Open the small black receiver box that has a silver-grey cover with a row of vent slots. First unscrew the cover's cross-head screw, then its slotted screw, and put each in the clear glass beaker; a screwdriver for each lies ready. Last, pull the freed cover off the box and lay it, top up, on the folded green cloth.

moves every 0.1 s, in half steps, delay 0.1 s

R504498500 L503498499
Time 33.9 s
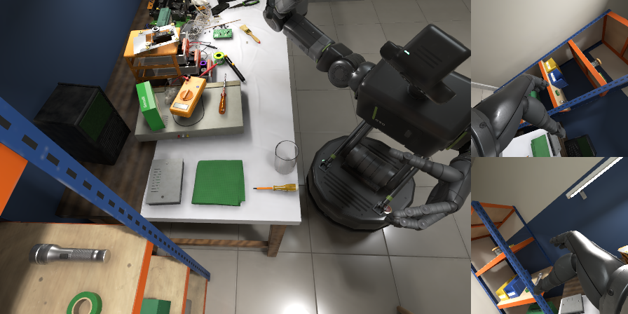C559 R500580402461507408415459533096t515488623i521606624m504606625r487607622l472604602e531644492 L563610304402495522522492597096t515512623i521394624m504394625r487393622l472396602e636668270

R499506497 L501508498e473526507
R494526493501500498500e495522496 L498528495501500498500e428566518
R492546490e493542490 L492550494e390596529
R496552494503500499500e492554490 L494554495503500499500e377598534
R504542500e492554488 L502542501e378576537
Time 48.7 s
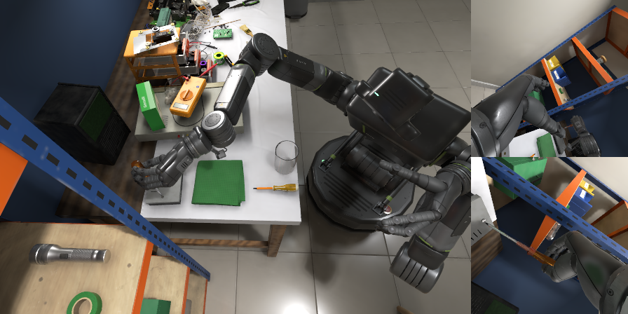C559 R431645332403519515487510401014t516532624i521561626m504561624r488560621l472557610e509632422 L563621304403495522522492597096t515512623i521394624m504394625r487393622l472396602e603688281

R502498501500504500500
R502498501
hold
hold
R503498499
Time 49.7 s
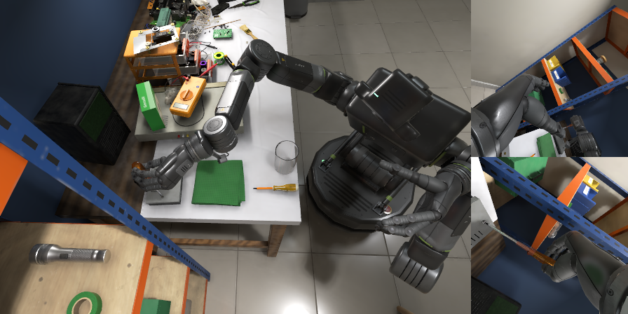C559 R431645332404519519483509402014t516532624i521561626m504561624r488560621l472557610e507636420 L563621304403495522522492597096t515512623i521394624m504394625r487393622l472396602e603688281

hold
Rt499541479
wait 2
R502502501
R504502502500496500500
R504502506500480500500
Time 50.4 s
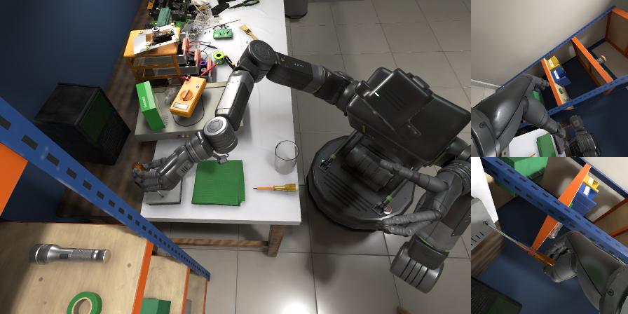C559 R431646332404518519483509402014t515531624i521561626m504561624r488560621l472557610e507636420 L563620304403495522522492597096t515512623i521394624m504394625r487393622l472396602e603688281

R503502508501460498500
R500502513503448499500
R501504512503444499500
R501504512500450500500
R500502509498458499500e488530532
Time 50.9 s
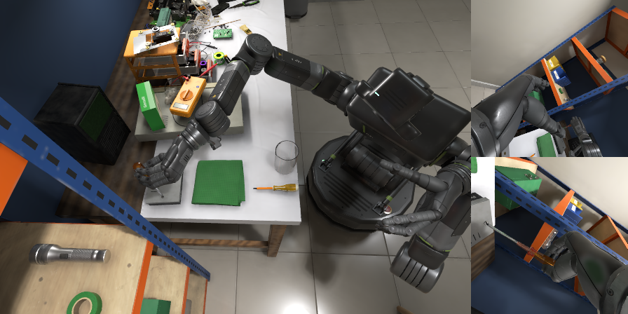C559 R432646332402519489513510401014t515531624i521561626m504561625r488560622l472557610e506639432 L563620304403495522522492597096t515512623i521394624m504394625r487393622l472396602e603688281

R499502508500462500500e480552524
R499502508500460500500e474568514
R499502511502458501500e472580505
R499502511502456501500
R497502512500450500500
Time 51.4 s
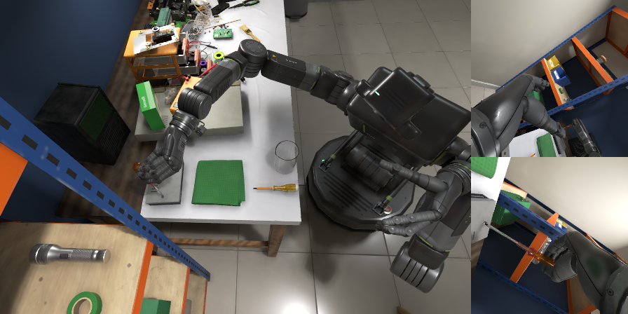C559 R432646333412519457545509411014t515531624i521561626m504561625r487560622l472557610e502650439 L563620304403495522522492597096t515512623i521394624m504394625r487393622l472396602e603688281

R496502509500446500500
R496502509500444500500
R498502505502450501500
R500502504500468500500
hold
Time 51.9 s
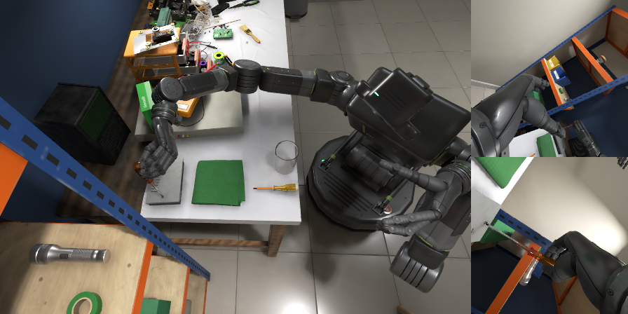C559 R431646334437519425577509437014t515531624i521561626m504561625r488560622l472557610e498659428 L563620304403495522522492597096t515512623i521394624m504394625r487393622l472396602e603688281

hold
hold
R502500501
R503498499502502501500
R505496498502516501500
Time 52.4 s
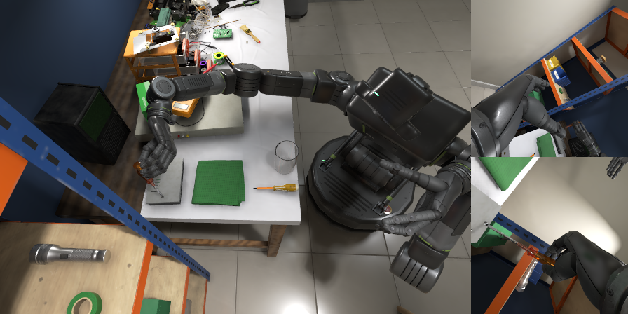C559 R431646334441518421581509442014t515531624i521561626m504561625r488560622l472557610e498659425 L563620304403495522522492597096t515512623i521394624m504394625r487393622l472396602e603688281

R505496498502532501500
R508498497502540501500
R509498495499542502500
R510498493499542502500
R507498494500542500500
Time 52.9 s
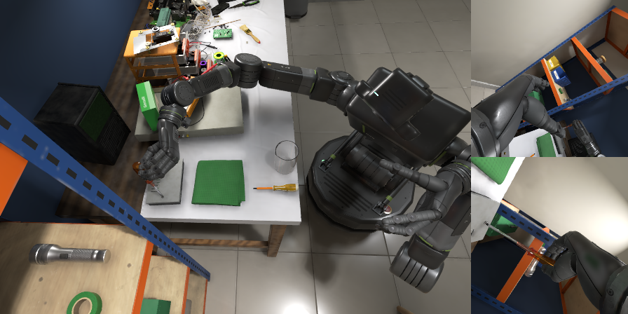C559 R431646333421519441561509421015t515531624i521560626m504561624r488560621l472557610e499658435 L563620304403495522522492597096t515512623i521394624m504394625r487393622l472396602e603688281

R507498494500540500500
R507498494502540501500
R506498492502540501500
R505498494501540498500t501542479m500490496r501492497e520444472
R503498493500540500500
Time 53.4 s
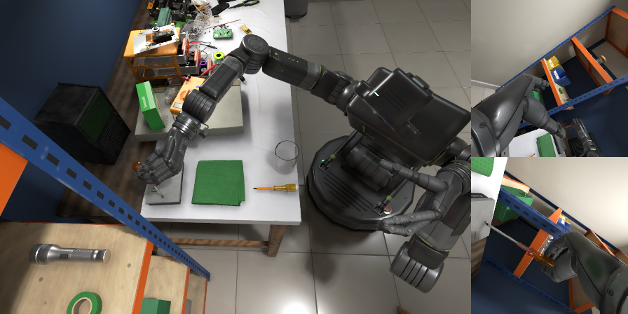C559 R431646332406518470532510406015t515531624i521560626m504560624r488560621l472557610e504644438 L563620304403495522522492597096t515512623i521394624m504394625r487393622l472396602e603688281

R502498495500542500500
R501498494500544500500
R501496494500544500500
R501496494500542500500
R502496495499542502500e505494430
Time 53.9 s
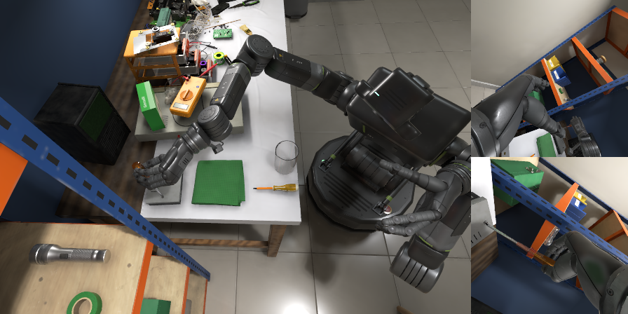C559 R431646332402519504497510400015t515530624i521560625m504560624r488559621l472557610e506637428 L563620304403495522522492597096t515512623i521394624m504394625r487393622l472396602e603688281

R504496495499532502500
hold
hold
R501498503
hold
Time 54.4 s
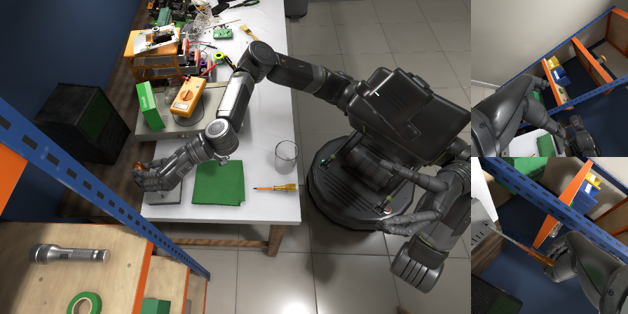C559 R431646332404518522480509402015t515530624i521560625m504560624r488559621l472557610e507636419 L563620304403495522522492597096t515512623i521394624m504394625r487393622l472396602e603688281

hold
hold
R502498501
R502500501501500498500
hold
Rt502543478r501493497
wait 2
R502502501
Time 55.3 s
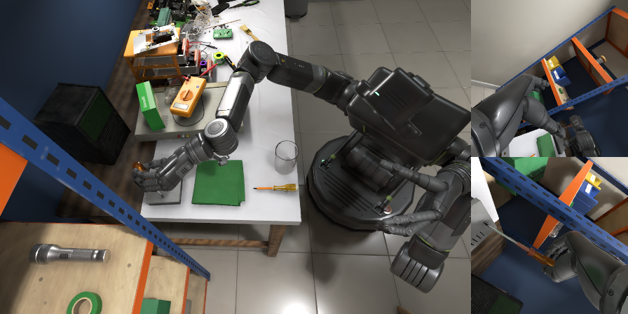C559 R431646332404519521480509402015t515530624i521560625m504560624r488559621l472557610e507636419 L563620304403495522522492597096t515512623i521394624m504394625r487393622l472396602e603688281

R502504501502498501500
R502506505502480501500
R502506510501458498500e483524561
R502506514501446498500e483530576
R500506513501444498500
R501506512501450498500
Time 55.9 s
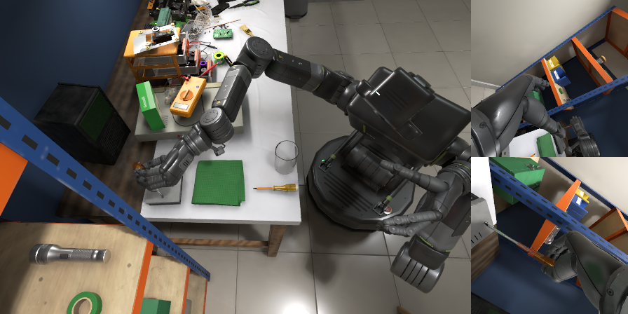C559 R431646332402518500502509400015t515530624i521560625m504560624r488560621l472557610e505639429 L563620304403495522522492597096t515512623i521394624m504394625r487393622l472396602e603688281

R500506509501456498500e492524536
R499506508500460500500e484544526
R499506508500462500500e475564515
R498504510502460501500e473576505
R498504510503456499500
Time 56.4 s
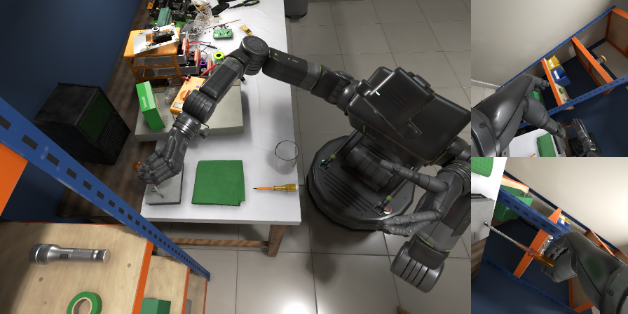C559 R431646333408518464538509408015t515530624i521560625m504560624r488560621l472557610e503647438 L563621304403495522522492597096t515512623i521394624m504394625r487393622l472396602e603688281

R496504509503450499500
R498504510502446501500
R498504510500442500500
R497504507500448500500
R501504503500466500500
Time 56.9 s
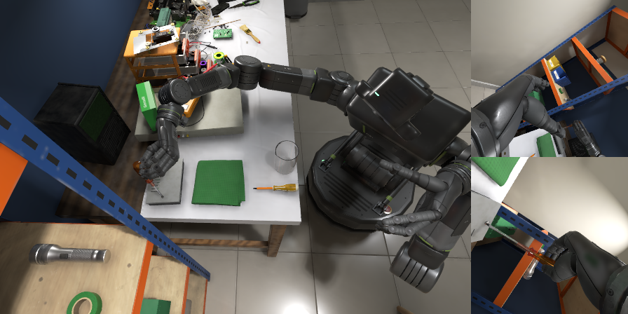C559 R431646334430519431571509430015t515530624i521560625m504560624r488559621l472557610e498660433 L563620304403495522522492597096t515512623i521394624m504394625r487393622l472396602e603688281

hold
R504504502502496501500
R502504501
hold
hold
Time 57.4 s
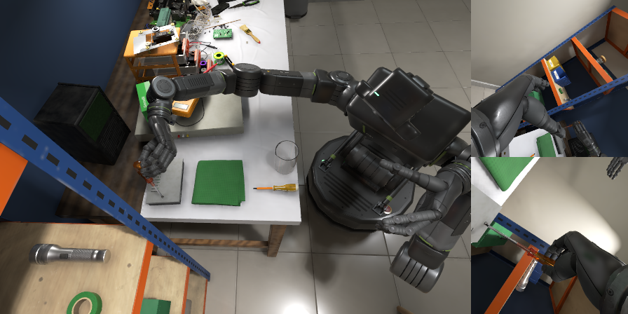C559 R431646334441518421581509442015t515530624i521560625m504560624r488559621l472557610e498659425 L563620304403495522522492597096t515512623i521394624m504394625r487393622l472396602e603688281

R502502501
R502500501
R503498499502510501500
R506500496502526501500
R509500495502538501500
R509500495502542501500
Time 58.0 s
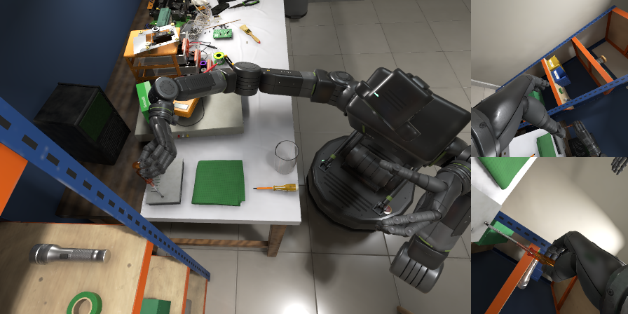C559 R431646333436519426576509436015t515530624i521560625m504560624r488559621l472557610e498660429 L563620304403495522522492597096t515512623i521394624m504394625r487393622l472396602e603688281

R509500495502542501500
R507500494502542501500
R507500494500542500500t503543478m501491496r500494498
R508500493500542500500
R508500493500540500500e519440491
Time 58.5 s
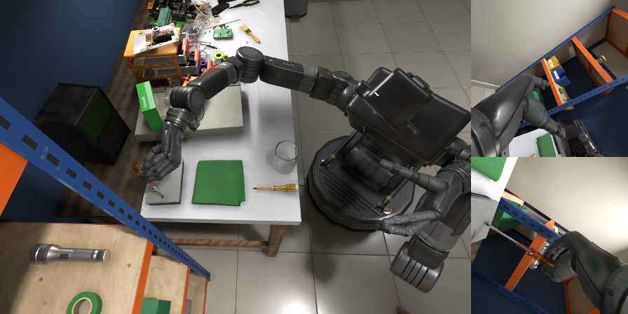C559 R431646333414519453550509414015t515530624i521560625m504560624r488559621l472557610e501653438 L563620304403495522522492597096t515512623i521394624m504394625r487393622l472396602e603688281

R506502492502538501500e516452479
R503502493502540501500e508472468
R503500493502542501500e503484460
R503500493500544500500
R501500492500544500500
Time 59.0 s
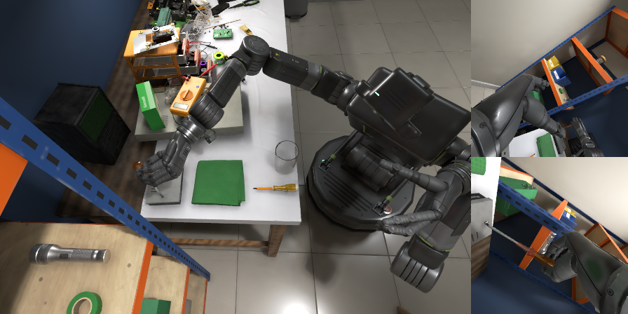C559 R432646332403519483519510402015t515530624i521560625m504560624r487559621l472557610e504643434 L563620304403495522522492597096t515512623i521394624m504394625r487393622l472396602e603688281

R501500492500544500500
R501500492500544500500
R502498495500538500500
R503498497502524501500
hold
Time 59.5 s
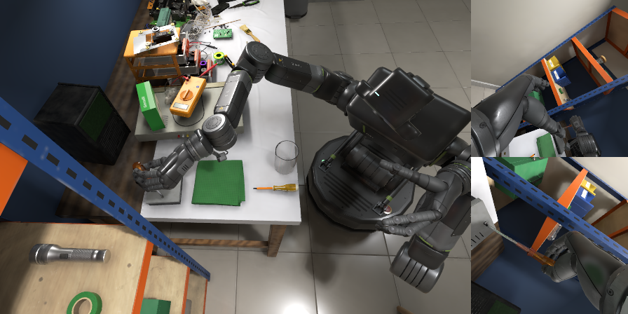C559 R431646332403519517484509402015t515530624i521560625m504560624r487559621l472557610e506639421 L563620304403495522522492597096t515512623i521394624m504394625r487393622l472396602e603688281

hold
R502502501
R502504501500498500500
R503506503500480500500
R502506510501460498500
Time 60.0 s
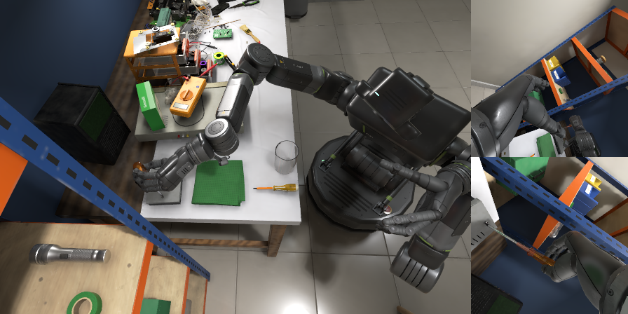C559 R431646332404518521481510402015t515530624i521560625m504560624r487559621l472557610e506638419 L563620304403495522522492597096t515512623i521394624m504394625r487393622l472396602e603688281

R502506514501446498500
R502506514501444498500e488530569
R501506512501448498500
R500506509501454498500
R499506508501460498500
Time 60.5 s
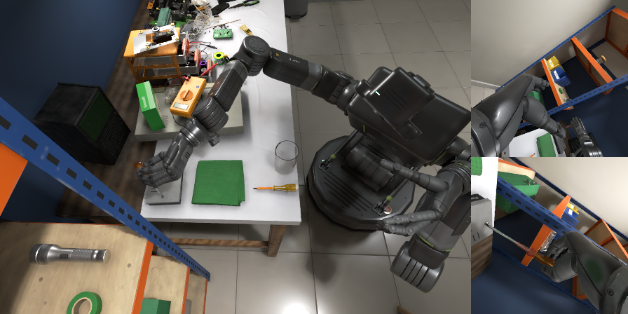C559 R432646332403518482520510402015t515530624i521560625m504560624r487559621l472557610e504643435 L563620304403495522522492597096t515512623i521394624m504394625r487393622l472396602e603688281

R496506509500462500500
R496506509500460500500e475572506
R498506510503456499500
R497506512503450499500
R497506512502444501500
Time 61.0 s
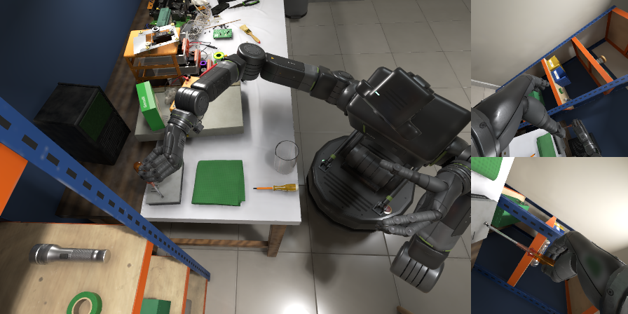C559 R432646333414519452550509414015t515530624i521560625m504560624r487559621l472557610e501653439 L563620304403495522522492597096t515512623i521394624m504394625r487393622l472396602e603688281

R494504508500442500500
R497504507500448500500
R501504503500468500500
hold
R502504501
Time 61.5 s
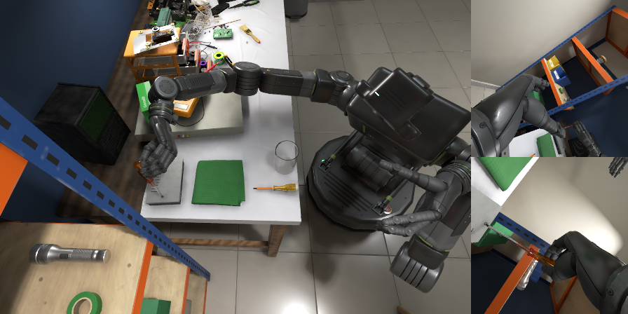C559 R432646334440518422580509441015t515530624i521560625m504560624r487559621l472557610e498659427 L563620304403495522522492597096t515512623i521394624m504394625r487393622l472396602e603688281

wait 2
R503502499
R504500500
R505500498502510501500
R506500496502526501500
R509500495502538501500
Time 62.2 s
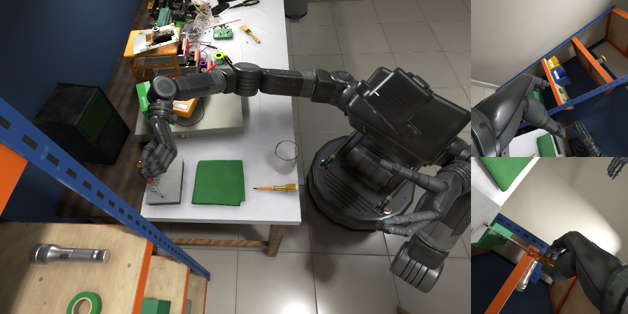C559 R432646334439518423579509440015t515530624i521560625m504560624r487559621l472557610e498659427 L563620304403495522522492597096t515512623i521394624m504394625r487393622l472396602e603688281

R509500495500542500500
R507500494500544500500
R508500493500544500500
R508500493500542500500
R508500493500542500500
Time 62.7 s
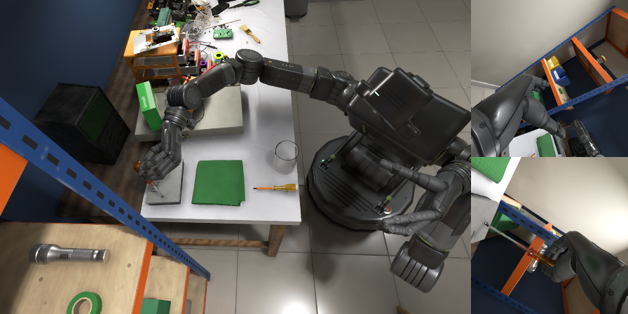C559 R432646333417519448555509417015t515530624i521560625m504560624r487559621l472557610e500655438 L563620304403495522522492597096t515512623i521394624m504394625r487393622l472396602e603688281

R505500494502540501500e519442487
R506500492502538501500e515454476
R503500493500540500500e506478468
R504500491500542500500e502486457
R501500492500544500500
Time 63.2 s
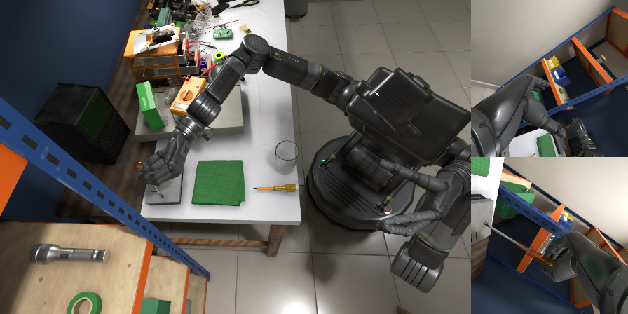C559 R432646332404518477525510404015t515530624i521560625m504560624r487559621l472557610e504643436 L563620304403495522522492597096t515512623i521394624m504394625r487393622l472396602e603688281

R501500492500544500500
R501498492500544500500
R501498492500544500500
R503498493500538500500
hold
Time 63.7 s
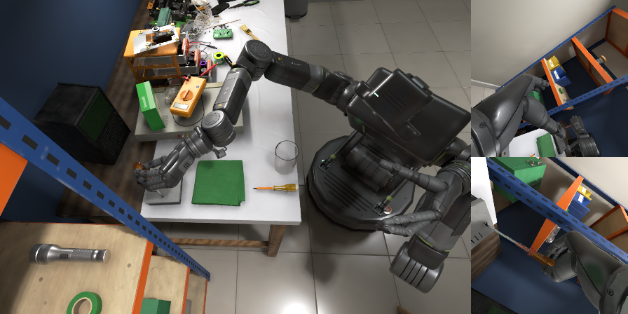C559 R432646332402519512489509401015t515530624i521560625m504560624r487559621l472557610e505639423 L563620304403495522522492597096t515512623i521394624m504394625r487393622l472396602e602688281

hold
R501498503
Rt504543478i498471485m500492497
hold
R502502501
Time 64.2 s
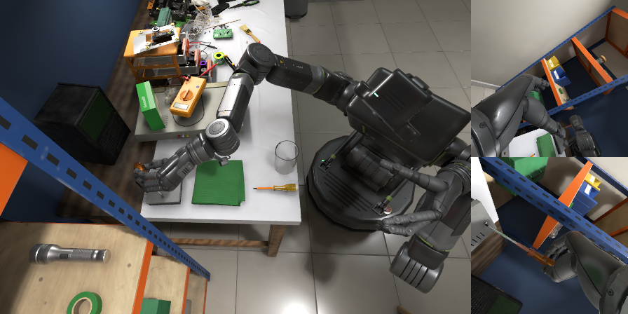C559 R432646332404518521480509402015t515530624i521560625m504560624r488559621l472557610e506638419 L563620304403495522522492597096t515512623i521394624m504394625r487393622l472396602e602687281

R502506501
R503506503501482498500
R503506508501460498500
R502506514501448498500
R502506514501446498500e488528569
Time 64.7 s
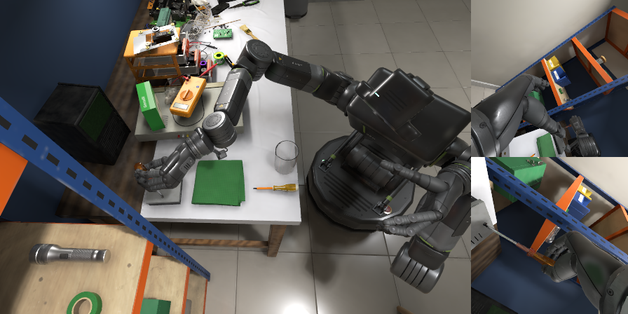C559 R432646332402518505497509400015t515530624i522560625m504560624r488559621l472557610e505639425 L563620304403495522522492597096t515512623i521394624m504394625r487393622l472396602e603688281

R501506512501448498500
R499506511501454498500
R498506510501460498500
R497506507501462498500e484546515
R496506509501460498500e475572506
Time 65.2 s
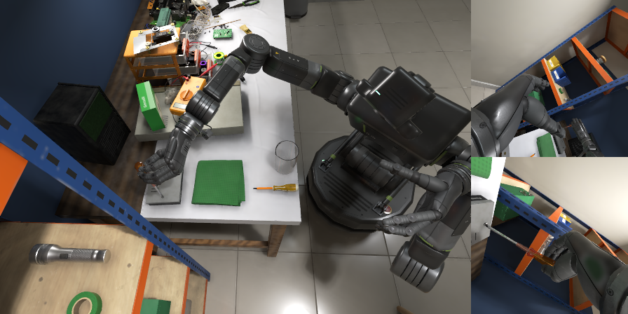C559 R432646332407518468535509407015t515530624i522560625m504560624r487559621l472557610e504643438 L563620304403495522522492597096t515512623i521394624m504394625r487393622l472396602e603688281

R498506510503458499500
R497506512503452499500
R497506512502446501500
R493506510500442500500
R494506508500446500500
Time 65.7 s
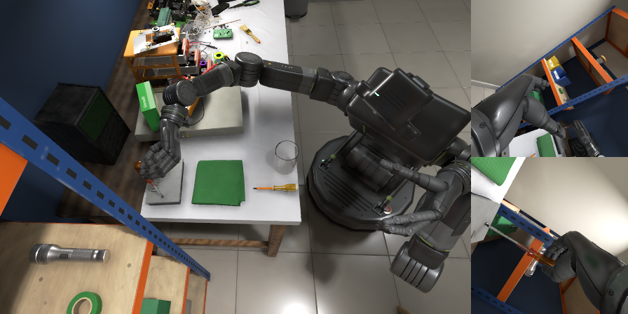C559 R432646334426519435567510426015t515530624i522560625m504560624r487559621l472557610e499658436 L563620304403495522522492597096t515512623i521394624m504394625r487393622l472396602e603688281

R498506504500464500500
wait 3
R502504501
hold
R502500501
R503498499503508499500
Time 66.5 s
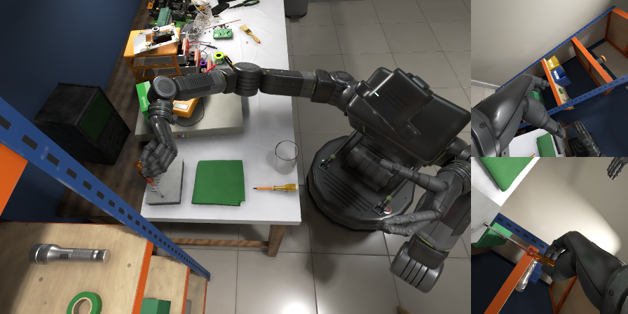C559 R432646334441518421580509441015t515530624i522560625m504560624r487559621l472557610e498659426 L563620304403495522522492597096t515512623i521394624m504394625r487393622l472396602e603688281

R505500498503522499500
R509500495502536501500
R509500495502542501500
R508500493500542500500
R508500493500542500500
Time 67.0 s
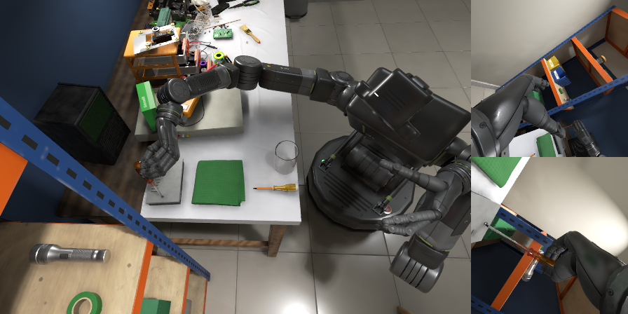C559 R432646333426519435567510426015t515530624i522560625m504560624r488559621l472557610e499658435 L563620304403495522522492597096t515512623i521394624m504394625r487393622l472396602e603688281

R508500493500542500500
R508500493502540501500
R505500494502540501500e520438489
R505500494500540500500e518446480
R505500494500540500500e509470471
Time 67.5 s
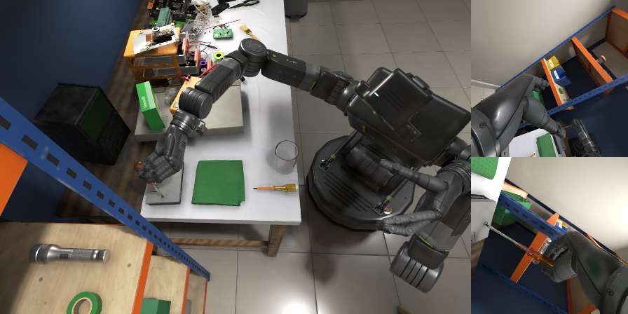C559 R432646333409519464539510408015t515530624i522560625m504560624r488559621l472557610e503646439 L563620304403495522522492597096t515512623i521394624m504394625r487393622l472396602e603688281

R504500491500540500500
R502500490500542500500
R501500492500544500500
R503500493500544500500
R501500492500544500500
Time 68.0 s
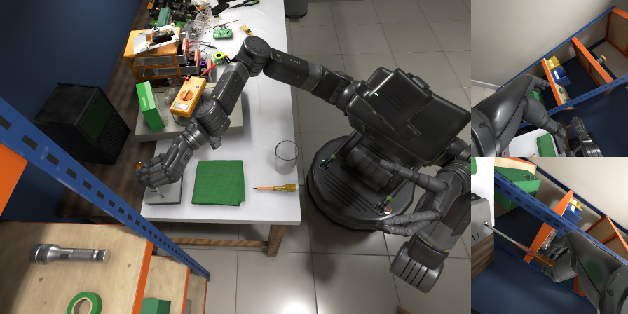C559 R432646332402519496506509401015t515530624i522559625m504560624r488559621l472557610e505640430 L563620304403495522522492597096t515512623i521394624m504394625r487393622l472396602e603688281

R501498492500540500500
R502498496500528500500
hold
hold
hold
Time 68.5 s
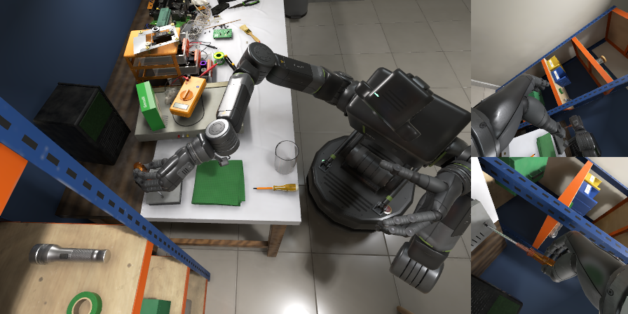C559 R432646332404518522480509402015t515530624i522559625m504560624r488559621l472557610e507637419 L563620304403495522522492597096t515512623i521394624m504394625r487393622l472396602e603688281

R503500499
R503502499
R502504501503496499500
R502506505503478499500
R502506510501460498500
R502506514501448498500e484530574
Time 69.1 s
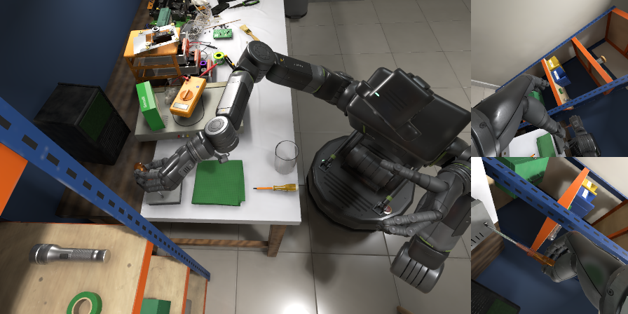C559 R432646331402518513489510401015t515530624i522559625m504560624r488559621l472557610e506638421 L563620304403495522522492597096t515512623i521394624m504394625r487393622l472396602e603688281

R500506513501444498500
R499506511501450498500
R499506511501456498500
R500506509501460498500
R498506510501462498500e483550519
